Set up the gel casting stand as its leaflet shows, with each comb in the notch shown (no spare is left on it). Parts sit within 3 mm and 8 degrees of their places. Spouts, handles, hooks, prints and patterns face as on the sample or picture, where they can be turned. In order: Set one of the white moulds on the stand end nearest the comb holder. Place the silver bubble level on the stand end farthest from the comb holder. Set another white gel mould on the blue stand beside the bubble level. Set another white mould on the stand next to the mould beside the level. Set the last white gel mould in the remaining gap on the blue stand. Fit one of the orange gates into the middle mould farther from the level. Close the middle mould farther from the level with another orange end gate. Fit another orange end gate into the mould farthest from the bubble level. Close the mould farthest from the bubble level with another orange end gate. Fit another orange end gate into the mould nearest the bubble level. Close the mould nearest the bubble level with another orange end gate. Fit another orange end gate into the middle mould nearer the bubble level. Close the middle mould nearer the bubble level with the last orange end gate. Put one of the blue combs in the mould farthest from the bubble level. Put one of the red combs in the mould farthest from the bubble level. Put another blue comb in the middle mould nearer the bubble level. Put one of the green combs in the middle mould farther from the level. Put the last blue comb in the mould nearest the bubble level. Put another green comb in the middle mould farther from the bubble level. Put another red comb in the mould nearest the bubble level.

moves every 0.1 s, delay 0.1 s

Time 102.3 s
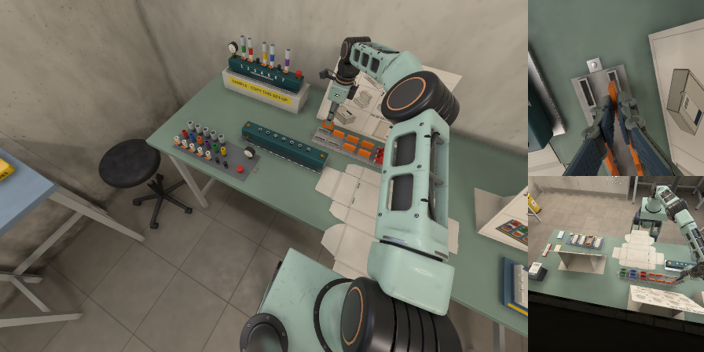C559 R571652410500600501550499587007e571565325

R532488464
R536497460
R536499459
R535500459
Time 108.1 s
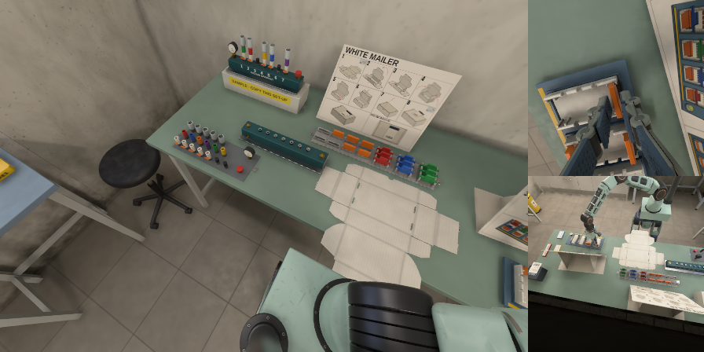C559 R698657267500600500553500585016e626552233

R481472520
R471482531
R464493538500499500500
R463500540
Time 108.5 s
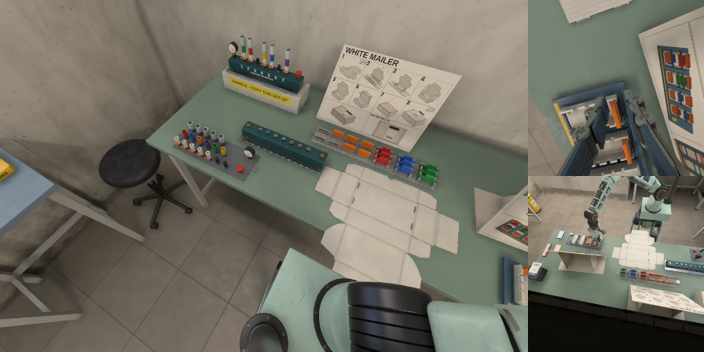C559 R686647279500600500552500585024e620539237

R462500541
R462499541e492488516
R463500541
R463500542
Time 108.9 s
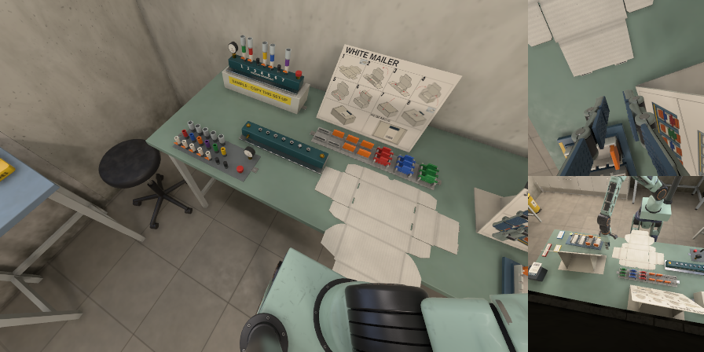C559 R670647298501600500552500585024e616533245

R464500541
R464500542
R464500543
R465500543
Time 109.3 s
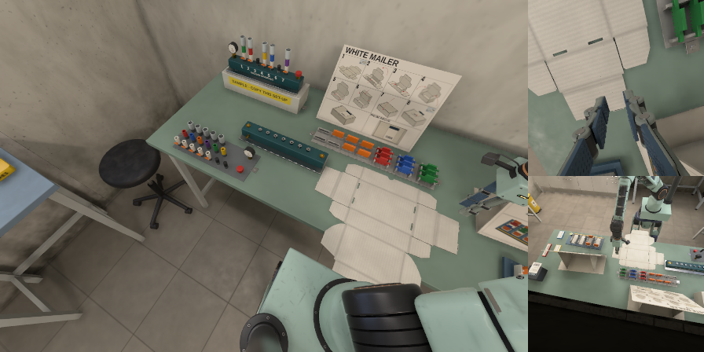C559 R656647314500600500552500585024e613531253

R465500542500499500500
R464500544
R465500544
R466500542
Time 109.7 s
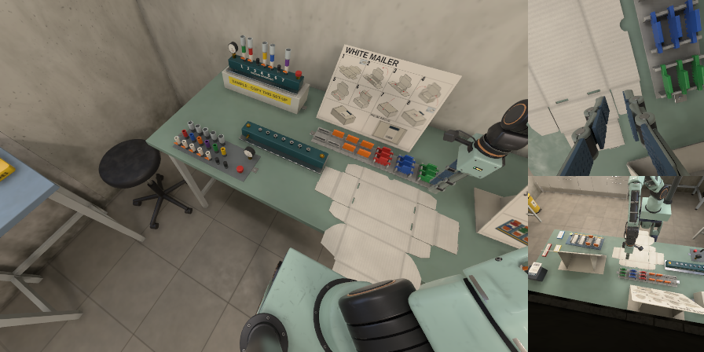C559 R640647334500600499551500586024e609530266

R465500542e493506526
R465500543
R465500543501499500500
R465500543
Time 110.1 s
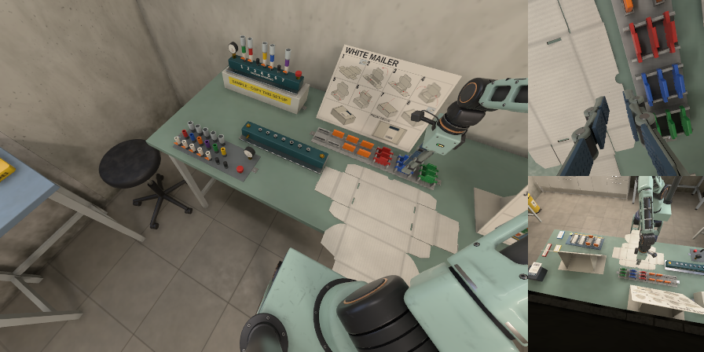C559 R623647355500600500551500586024e604533282

R465500543
R464501544
R465500544
R465500543500499500500
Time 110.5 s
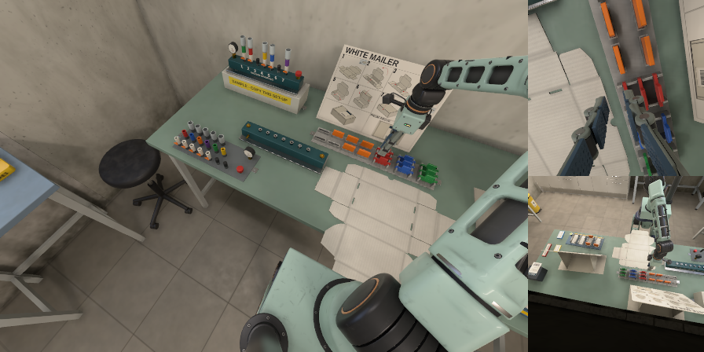C559 R607647374500600500551500586024e597539296

R465500544
R465501544
R464501544
R465506542
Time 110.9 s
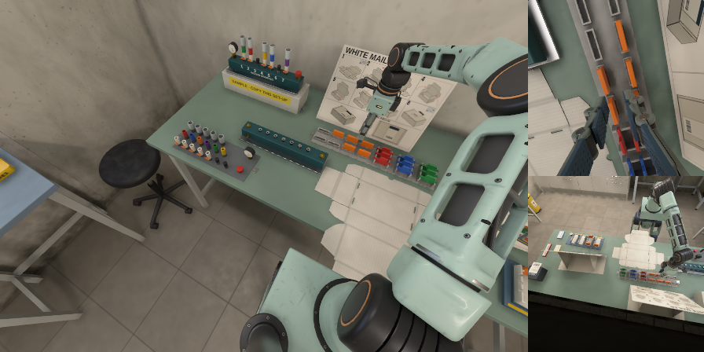C559 R594647391500600499550501587024e590546307

R469513538501499499500
R480520525
R490523512e495521510
R498515504
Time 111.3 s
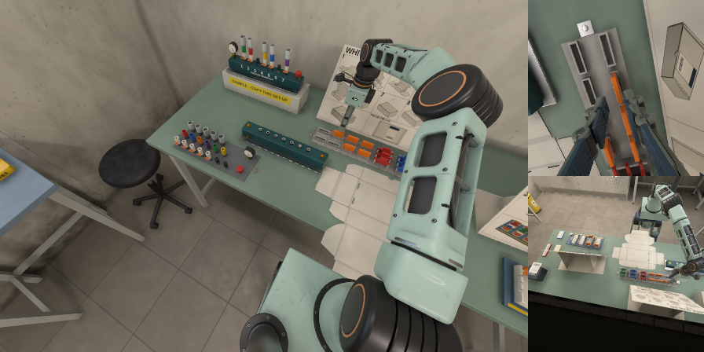C559 R583654404500600499549501587024e580559320

R500505501
hold
hold
hold
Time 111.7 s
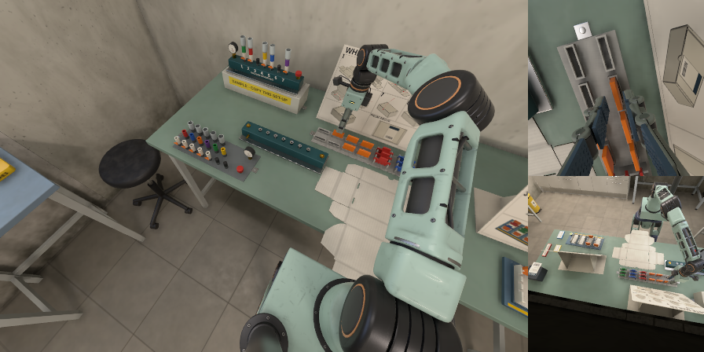C559 R582656405500600500549500587024e580562321

hold
R501505500
R501511501
R500515501
R500514500
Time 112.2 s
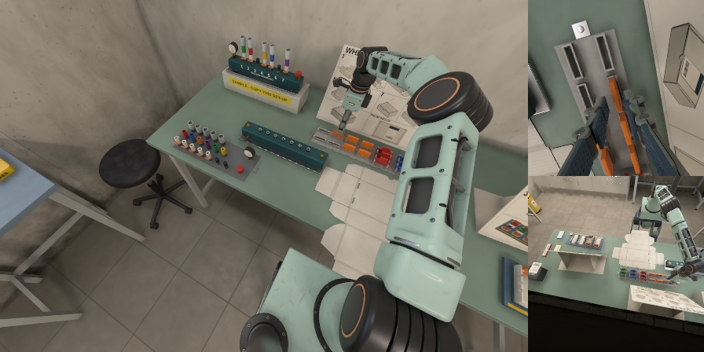C559 R583658405500600500549500587024e580563321

R500509499
R500505500
hold
hold
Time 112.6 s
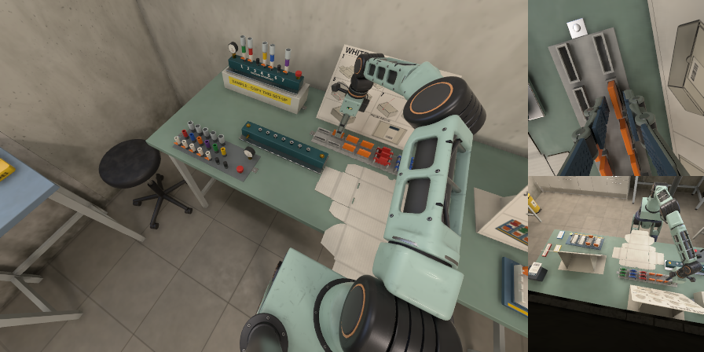C559 R583663405500600500550500587024e580566322

R500499500500500500476
hold
R500500500
hold
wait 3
